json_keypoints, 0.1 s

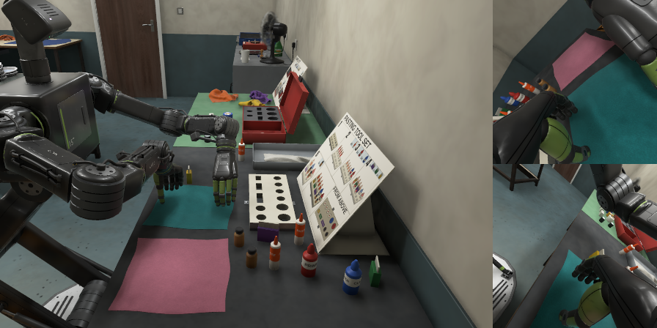R 336 11 40, 0 2 -100, 4 100 2, 62, tips 15 8 124, 21 85 126, 4 85 125, -13 87 121, -28 88 109. L 516 -1 40, 3 -2 -100, 4 100 -2, 62, tips 15 -8 125, 21 -85 126, 4 -86 125, -12 -86 122, -28 -88 110. Base. Camera 584 -949 620, 1 90 -44, 100 0 2
{"right": {"points": [336.5, 9.0, 159.7, 334.3, -29.6, 38.9, 337.8, 52.3, 40.5], "thumb": [15.3, 8.1, 124.4], "index": [21.2, 84.9, 125.6], "middle": [4.3, 85.2, 125.3], "ring": [-12.6, 86.5, 121.2], "little": [-27.6, 88.0, 109.3]}, "left": {"points": [512.2, 1.0, 160.3, 517.0, 39.5, 39.6, 514.0, -42.4, 41.2], "thumb": [14.9, -8.3, 124.7], "index": [20.8, -85.0, 125.7], "middle": [4.2, -85.5, 125.4], "ring": [-12.2, -85.8, 122.0], "little": [-27.5, -87.8, 109.6]}, "base": [0.0, 0.0, 0.000]}

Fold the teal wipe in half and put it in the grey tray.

{"right": {"points": [335.7, 9.7, 144.8, 333.4, -28.9, 24.0, 339.1, 53.1, 25.6], "thumb": [15.5, 7.8, 124.4], "index": [21.2, 85.1, 125.6], "middle": [4.3, 84.5, 125.3], "ring": [-12.6, 86.4, 121.2]}, "left": {"points": [512.4, 0.6, 145.1, 518.1, 38.3, 24.1, 512.9, -44.0, 26.4], "thumb": [15.0, -7.9, 124.7], "index": [20.8, -85.2, 125.7], "middle": [4.2, -84.8, 125.4], "ring": [-12.2, -85.6, 122.0]}}
